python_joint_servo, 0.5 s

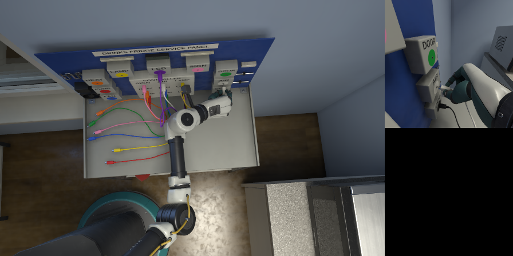R joints 14 44 72 -20 -67 122, 461 -704 186, 54 -42 -73, -35 -90 26, 1, tips 14 36 124, 16 58 125, 7 45 63, -10 43 56, -22 41 51. Torso joints 440. Base. Camera 185 -498 1270, 17 -5 -98, -30 -95 0
arm.servo_j([0.240, 0.765, 1.262, -0.347, -1.163, 2.129])
arm.gripper.move(0.001)
arm.move_thumb(0.014, 0.036, 0.124)
arm.move_index(0.016, 0.058, 0.125)
arm.move_middle(0.007, 0.045, 0.063)
arm.move_ring(-0.010, 0.043, 0.056)
arm.move_little(-0.022, 0.041, 0.051)
torso.move(0.440)
base.move(0.000, 0.000, 0.000)

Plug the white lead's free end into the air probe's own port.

arm.servo_j([0.210, 0.778, 1.296, -0.335, -1.177, 2.145])
arm.gripper.move(0.000)
arm.move_thumb(0.018, 0.048, 0.121)
arm.move_index(0.018, 0.046, 0.121)
arm.move_ring(-0.010, 0.043, 0.057)
arm.move_little(-0.022, 0.041, 0.052)
